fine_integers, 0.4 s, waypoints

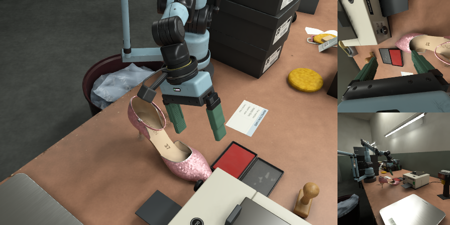R 353 -43 147, 30 30 -91, -64 -64 -42, 94. Camera 825 -180 654, -72 11 -69, 12 99 4
35267,-4274,14654,-25260,10400,-2339,9385

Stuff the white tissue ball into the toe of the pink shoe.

35133,-4462,17565,-25091,10343,-2357,9385
